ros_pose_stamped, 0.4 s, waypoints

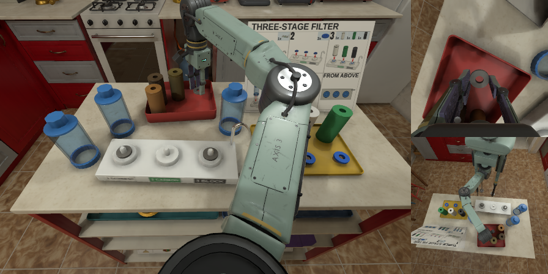R 826 177 72, 0 0 -100, -72 -69 0, 38. Base. Head 13 48. Camera 233 17 473, 65 15 -74, 22 -98 0
pose: {position: {x: 0.8260, y: 0.1773, z: 0.0718}, orientation: {x: 0.920, y: -0.391, z: 0.003, w: 0.000}}
gripper: {position: 0.0384}
base: {forward: 0.0000, left: 0.0000, turn_left: 0.000}
head: {pan: 0.221, tilt: 0.838}

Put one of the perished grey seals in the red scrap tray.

pose: {position: {x: 0.8264, y: 0.1772, z: 0.0358}, orientation: {x: 0.920, y: -0.391, z: 0.002, w: 0.000}}
gripper: {position: 0.0339}
base: {forward: -0.0001, left: 0.0000, turn_left: 0.000}
head: {pan: 0.218, tilt: 0.836}
